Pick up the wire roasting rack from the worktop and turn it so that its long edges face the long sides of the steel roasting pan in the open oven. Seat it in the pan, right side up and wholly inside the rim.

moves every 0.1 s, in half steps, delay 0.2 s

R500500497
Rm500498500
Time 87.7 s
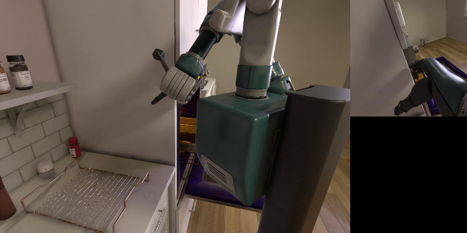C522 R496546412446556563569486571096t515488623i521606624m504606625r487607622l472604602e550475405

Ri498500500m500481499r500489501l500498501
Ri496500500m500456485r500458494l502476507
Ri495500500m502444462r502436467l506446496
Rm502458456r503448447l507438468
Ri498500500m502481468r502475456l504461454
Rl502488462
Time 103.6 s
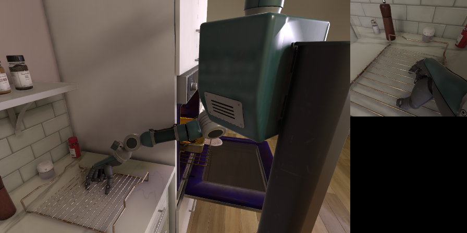C522 R428631388484581444404500527049t516503624i515590625m506544570r490540562l479539555e540575413

R500498497
R500494497m500500497r500501497l500501498e499492513
R501486496e501490520
R504478493e504490520
R509472484m500501498r500501499l500501499e505490521
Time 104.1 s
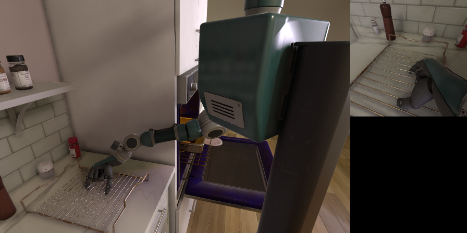C522 R428631388484581444404500527048t515504624i515590625m506544565r490540558l479540553e540574415

R512468478e507488525
R513468474e505488527
R513472474t503520500r499501499l500501499e504486525
R512478478e501488520
R508484483500500500500e499492513
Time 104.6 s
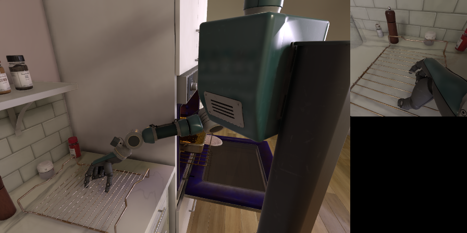C522 R430624383484581444404499527049t513504624i515590625m507545563r490541557l478541551e542572422

R505490491e499494507
Re499496504
hold
hold
R512500492497502500500e507500507
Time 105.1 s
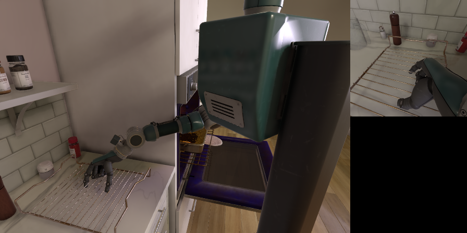C522 R432621381484581444404500528049t514503624i515590625m507545563r490542556l478542551e543570423

R526502483497504500500e520508508
R544504476496508502500
R561504469494510500500t504520499r500501500
R579506464494514500500
R593504461494516500500
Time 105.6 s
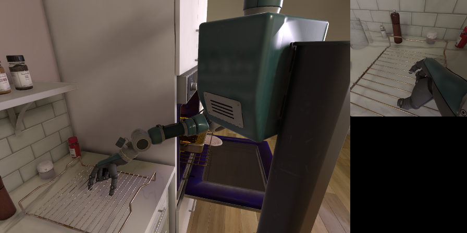C522 R440622376480580443406500533049t514504624i515590625m507545563r490542556l478542551e551576423

R603502462496518502500
R606498464497520500500
R609496470500522500500
R609496476500524500500e621522445
R610494484500524500500t501520499r500501500e621508448
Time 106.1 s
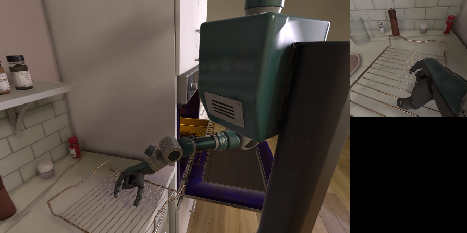C522 R467623368470578446413501549049t516504624i514590625m507545563r490542556l478542550e582589410

R610492490501522499500e621496448
R610492498503522500500e622484450
R609494505503524500500e621472454
R608494512503524500500e619458462
R607494520503522500500e615444470
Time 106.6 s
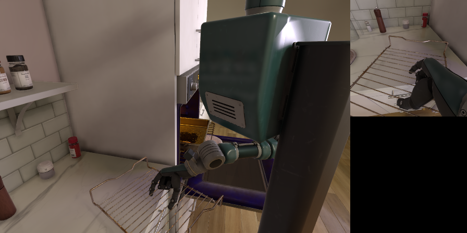C522 R497621367459579455427500568049t515504624i514590625m507545563r490543556l478542550e615587397

R605494528503520500500e610434478
R602494534501520501500e603424489
R599494540501518501500e595416497
R599496543501518501500e585408505
R595496544501516501500e574404514
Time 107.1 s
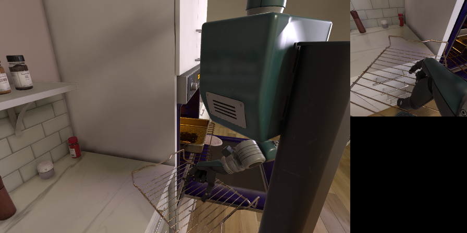C522 R526619376451580466441498581049t515504624i514590625m507545563r490543556l478542550e644568392

R590494544503512503500e562404521
R584496545504510501500e548408528
R577498544503510500500e533416541
R571498547500510500500e522420550
R566496552500510500500e512424555
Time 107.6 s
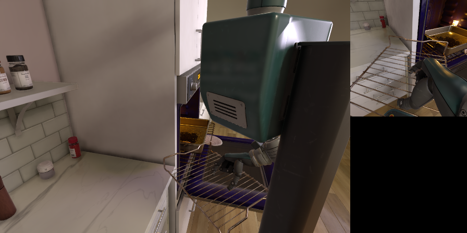C522 R550618388446580474450495587049t515504624i514590625m507545563r490543556l478542550e659544398

R563496561501510499500e504426561
R561496572501512499500e494428565
R552496586501516499500e487434567
R538496597501518496500e481444562
R521496604500520494500e482456549
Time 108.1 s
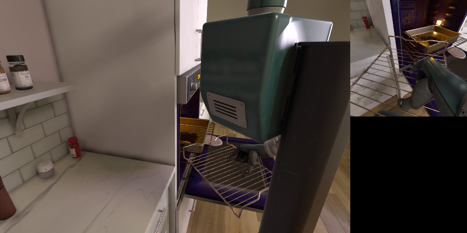C522 R567617406444581480460495591049t515504624i514590625m507545563r490543556l478542550e659525414

R509498606500520494500e483468539
R500500606498520496500e486480527
R496500608499518499500e489490517
R493500608499516499500e496500507
R492500607499516501500e499510499
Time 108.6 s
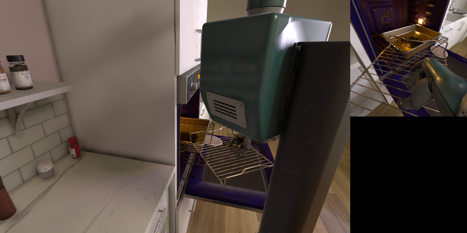C522 R570617436444582488476497597049t515504624i514590625m507545563r490543556l478542550e656517423

R490502605499516504500e501524493
R489502607499516504500e500538489
R487504600499514504500e497544492
R483502596500512506500
R480502590500512506500
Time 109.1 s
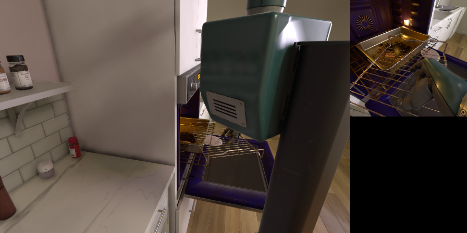C522 R568618465441580494490499599049t515504624i514590625m507545563r490543556l478542550e656525422

R472502586499514504500
R465502585499514504500
R455500584500516503500
R444500584500518503500
R433500582500518503500e439552542
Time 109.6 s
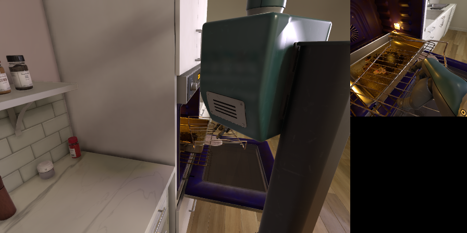C522 R560620490437578501502501600049t515504624i514590625m507545563r490543556l478542550e648538427

R424500577501518501500e430552544
R421500571500520500500e422552540
R418502563500520500500e415550536
R419502556501518499500
R428502545500514497500
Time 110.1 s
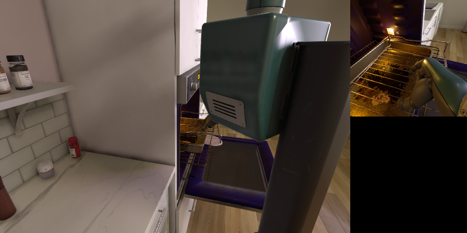C522 R540622511437577511519502598049t515504624i514590625m507545563r490543556l478542550e629553437

R443500535501512499500
R463498523501508499500
R476498511500506500500
R489496503
hold
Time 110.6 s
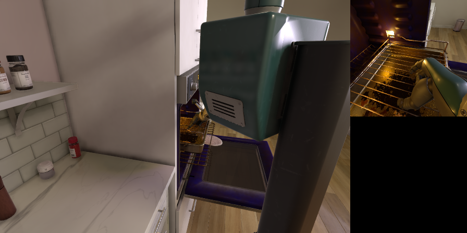C522 R526623520439578516528502596049t515504624i514590625m507545563r490543556l478542550e613559442

R501496499503500500500
hold
hold
hold
hold
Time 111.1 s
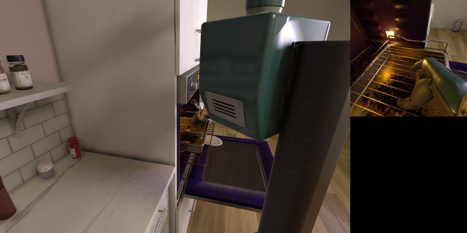C522 R526623520440578517529501596049t515504624i514590625m507545563r490543556l478542550e612560442

R498496496
R497496497
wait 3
R498498496
R498504496501500499500t503520500
R497508497503500497500
R497508497
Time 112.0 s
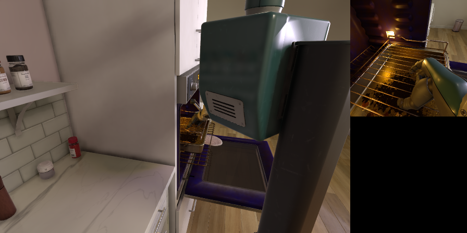C522 R525623520440578517529501596049t515504624i514590625m507545563r490543556l478542550e612560442

R497506497
R499508499501498499500
R499508499
R497506497
R497506497
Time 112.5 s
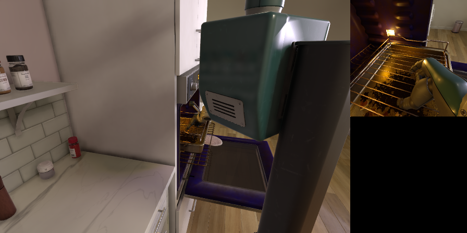C522 R525626521441579517528500596049t515504624i514590625m507545563r490543556l478542550e610562441

R497508497
R497508497
R497508497
R499508499
R497508497
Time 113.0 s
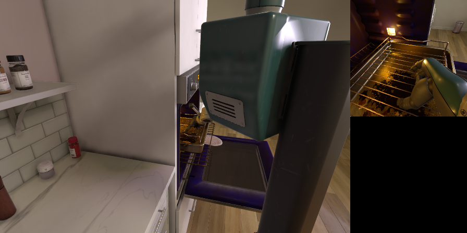C522 R524629521441579517528500596049t515504624i514590625m507545563r490543556l478542550e608564441

R497506497
R499506499
R500508497e493500505
R500508497
R500508497
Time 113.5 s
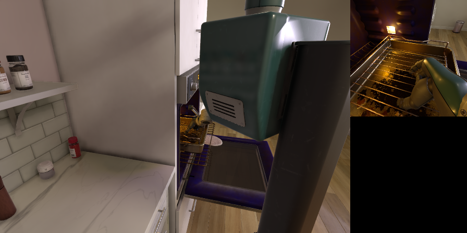C522 R524632521441579517528500596049t515504624i514590625m507545563r490543556l478542550e606565441

R500506497
R500508497
R500506497
R500508497
R500508497
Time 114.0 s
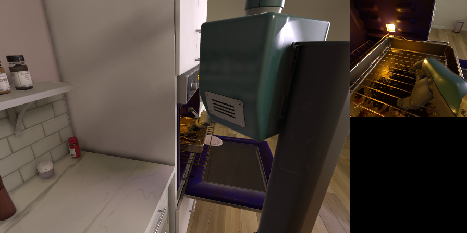C522 R524635521441579517528500596049t515504625i514590625m507545563r490543556l478542550e605566440

R500508497
R500508497
R500508497
R498508496
R500508497
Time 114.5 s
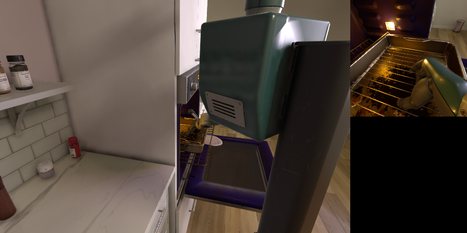C522 R524638521441579517528500596049t515504625i514590625m507545563r490543556l478542550e603567439

R501508496
R500508497
R500508497
R500506497
R500496497
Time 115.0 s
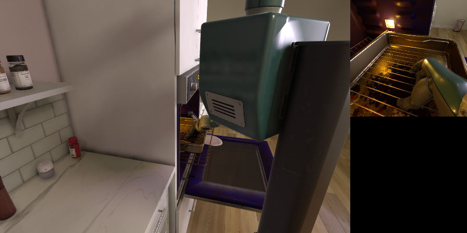C522 R523641521441579517528500596049t516504625i514590625m507545563r490543556l478542550e601569439

hold
hold
hold
Rt500520499
hold
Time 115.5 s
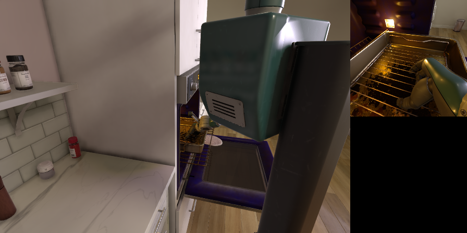C522 R523641521441579517528500596049t515504624i514590625m507545563r490543556l478542550e601569439

R500498497t500512500i501488500
R500500497t500502500i500498500
Rt500499500i500501500
Rt500498500i500501500
R500498497t500498500i500501500
R500490497i500501500
R500482497t500499500
R500474497
R503468497
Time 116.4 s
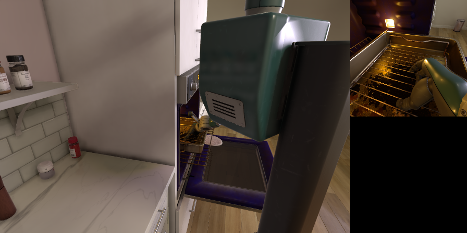C522 R523640521441579517528500596054t516500624i514593625m507545563r490543556l478542550e602568439

R507460495m500499505r500500503l500499501
R515452492i501501500m500500506r500498506l501498505
R531446487m500500506r500499504l500498504
R549446482t499500500m500500506r500498506l501499506e565460503
R570452477m500499505
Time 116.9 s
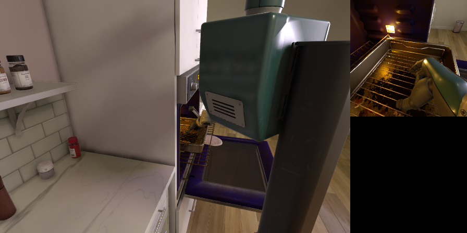C522 R526630520441579518528499596054t516500624i515593625m507544568r490542560l478540553e611563440

R587462474m500499504r500498503l501500504
R592470471r500500502l500500502
R589476471499500501500r500500502
R584482474
R573486477
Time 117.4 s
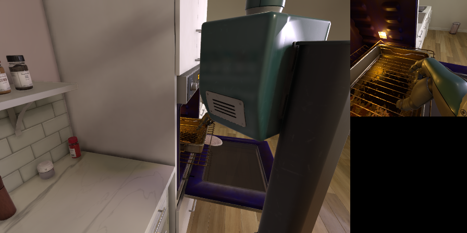C522 R547619514441579518528499596054t515500624i515594625m506543574r490540565l479540559e633550435

R559488481
R545490484
R532494489
R518496492
R508498497e504486504
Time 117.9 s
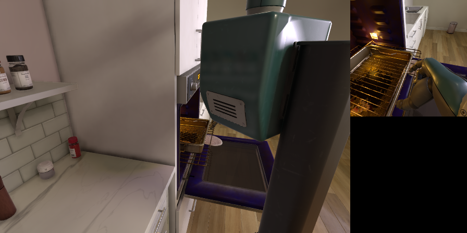C522 R564616509441579517528500596054t515500624i515594625m506543574r490540566l478540559e644541431

Re500492506
hold
R498498496
hold
hold
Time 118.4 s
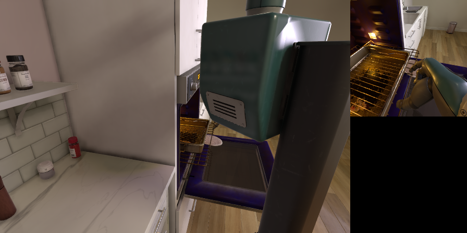C522 R566616509441579517528500596054t515500624i515594625m506543574r490540566l478540559e644539431

hold
hold
hold
hold
hold
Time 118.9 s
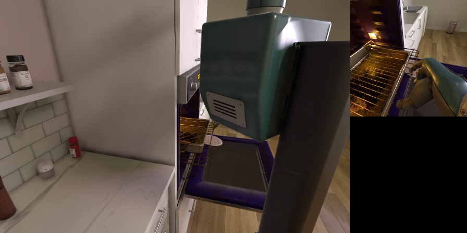C522 R565616509441579517528500596054t515500624i515594625m506543574r490540566l478540559e644539431

hold
hold
hold
hold
hold
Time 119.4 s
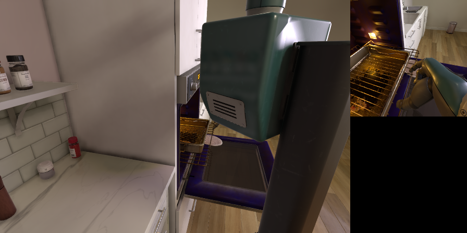C522 R565616509441579517528500596054t515500624i515594625m506543574r490540566l478540559e644539431

done
